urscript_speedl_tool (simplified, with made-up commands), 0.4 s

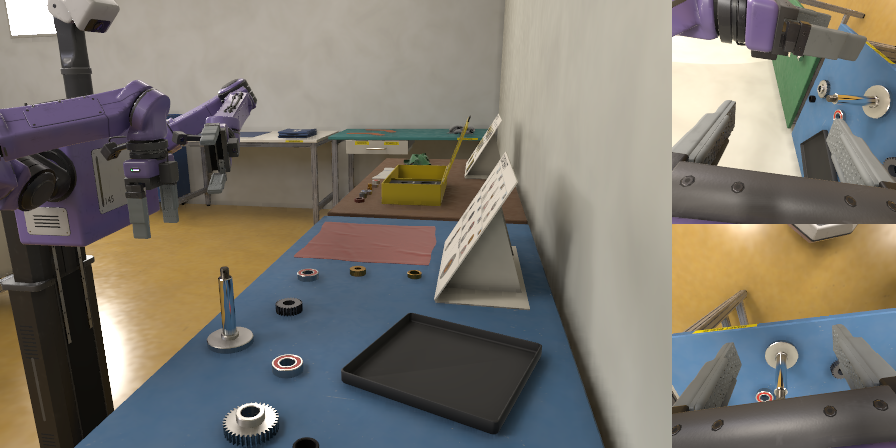R -335 252 934, 0 100 0, 19 0 98, 94. L -253 165 1052, 7 23 -97, 0 97 24, 94. Base. Camera 466, -1 27 96, 100 2 0

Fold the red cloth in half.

right: speedl(in_tool([0.000, 0.000, 0.000, 0.00, 0.00, 0.00]), a=5)
right: rq_move(0)
left: speedl(in_tool([0.184, 0.066, -0.061, -0.46, 0.95, 0.57]), a=5)
left: rq_move(0)
set_base([0.000, 0.000, 0.000])
